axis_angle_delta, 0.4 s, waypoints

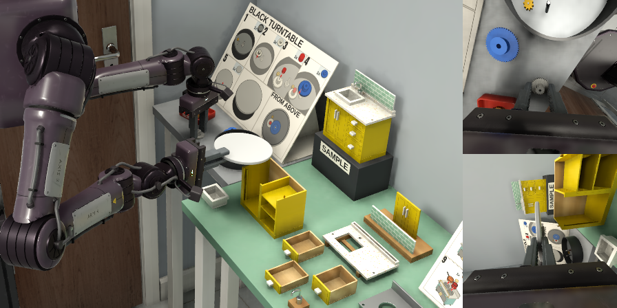R 427 -96 175, 93 34 -11, -10 -4 -99, 7. L 486 251 19, -1 1 -100, -84 -54 0, 29. Base. Camera -81 -1435 1154, 30 77 -56, 94 -35 3

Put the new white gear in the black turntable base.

right position: 0.0 0.0 0.0; rotation: 0.44 -0.90 0.00 0.1; gripper: 0.0
left position: 0.0 0.0 0.0; rotation: -1.00 0.01 0.01 0.5; gripper: 0.0
base: 0.0 0.0 0.0
